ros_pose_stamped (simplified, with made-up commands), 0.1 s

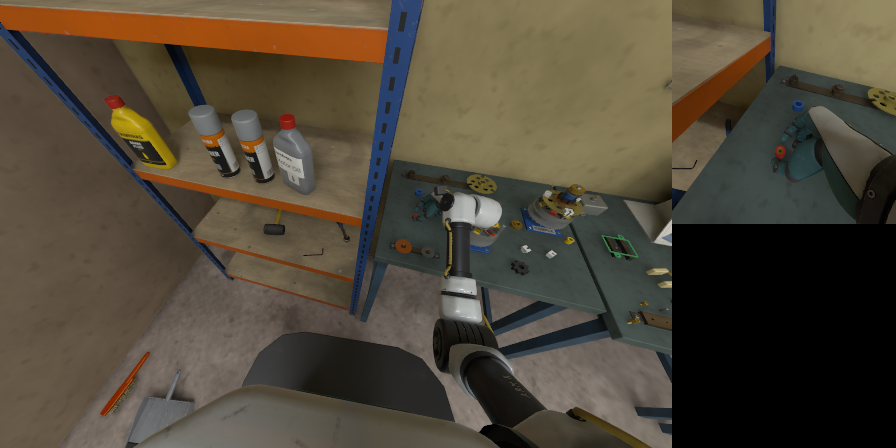R 606 -183 23, 6 50 -86, 99 -13 -1, 17, tips 15 25 124, 15 69 126, 6 43 74, -10 40 66, -22 39 59. Base. Head 9 51. Camera 81 9 604, 60 10 -79, 15 -99 -1
pose: {position: {x: 0.6058, y: -0.1835, z: 0.0233}, orientation: {x: -0.725, y: -0.637, z: -0.192, w: 0.176}}
gripper: {position: 0.0167}
thumb: {thumb_x: 0.0152, thumb_y: 0.0247, thumb_z: 0.1241}
index: {index_x: 0.0155, index_y: 0.0692, index_z: 0.1256}
middle: {middle_x: 0.0063, middle_y: 0.0435, middle_z: 0.0741}
ring: {ring_x: -0.0096, ring_y: 0.0404, ring_z: 0.0660}
little: {little_x: -0.0216, little_y: 0.0393, little_z: 0.0593}
base: {forward: 0.0000, left: 0.0000, turn_left: 0.000}
head: {pan: 0.154, tilt: 0.885}

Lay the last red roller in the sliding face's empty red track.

pose: {position: {x: 0.6056, y: -0.1836, z: 0.0154}, orientation: {x: -0.725, y: -0.637, z: -0.192, w: 0.175}}
gripper: {position: 0.0169}
thumb: {thumb_x: 0.0154, thumb_y: 0.0245, thumb_z: 0.1241}
index: {index_x: 0.0154, index_y: 0.0691, index_z: 0.1255}
middle: {middle_x: 0.0062, middle_y: 0.0436, middle_z: 0.0742}
ring: {ring_x: -0.0096, ring_y: 0.0404, ring_z: 0.0655}
little: {little_x: -0.0215, little_y: 0.0393, little_z: 0.0586}
